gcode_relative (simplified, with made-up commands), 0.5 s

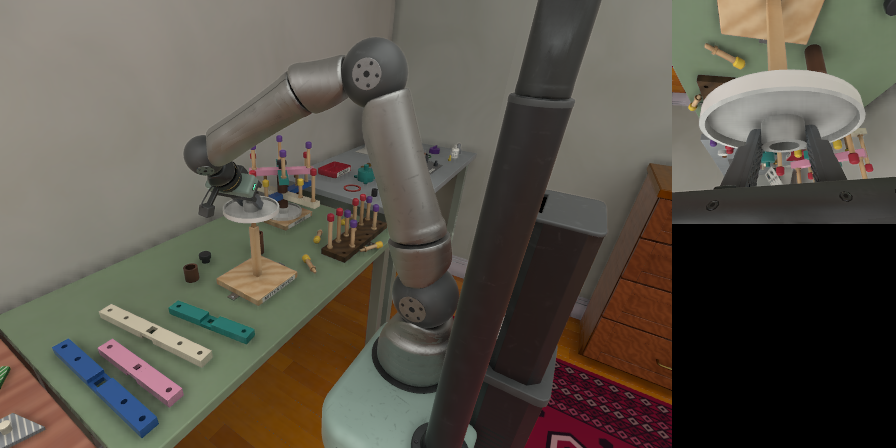R 526 -51 243, 19 -66 -73, 96 27 1, 39. Base. Camera -98 526 618, 48 -75 -46, -83 -55 4

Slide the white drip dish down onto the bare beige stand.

G91 G1 X-2.1 Y-1.7 Z-6.6 A0.0 B0.1 C-0.5 S0.0
